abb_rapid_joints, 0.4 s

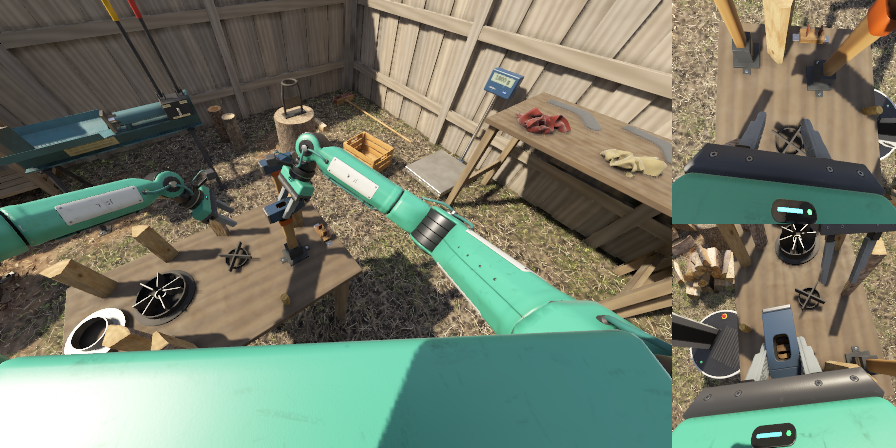R joints 57 3 -57 74 -100 89 -62, 575 139 270, -29 49 -82, 85 52 1, 38. L joints 77 62 -99 92 -73 47 -51, 616 333 195, 17 -47 -87, -94 -35 0, 52. Torso joints 723. Base. Camera 131 0 785, 60 -3 -80, -4 -100 0
T_ROB_R: MoveAbsJ [57.4,2.8,-57.0,74.1,-100.4,89.4,-62.0], vmax, fine, tool0;
T_ROB_R: g_MoveTo 38.0;
T_ROB_L: MoveAbsJ [76.8,61.6,-99.4,91.6,-73.2,47.4,-50.6], vmax, fine, tool0;
T_ROB_L: g_MoveTo 51.9;
Set_torso [722.7];
Set_base [0.0,0.0,0.0];

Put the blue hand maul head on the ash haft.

T_ROB_R: MoveAbsJ [56.5,3.0,-57.6,73.2,-100.8,88.2,-63.3], vmax, fine, tool0;
T_ROB_R: g_MoveTo 0.0;
